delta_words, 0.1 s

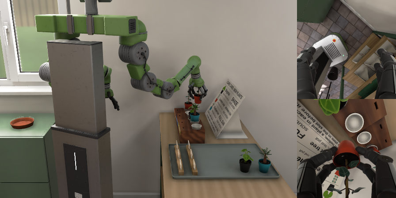R 321 606 1909, 18 95 26, -81 0 58, 36, tips 19 -26 146, 18 27 146, -18 27 146, -18 -27 146. L -275 680 1862, 0 100 0, 82 0 57, 126, tips 18 74 147, 18 -74 147, -18 -74 147, -18 74 147. Base. Camera 797, 0 31 95, 100 1 0

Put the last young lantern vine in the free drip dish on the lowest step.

R left 24 down 27 away 38 ccw 7 close 15t500512497i500483495m500484495r500516495 L right 0 tipaway 0 B500500500
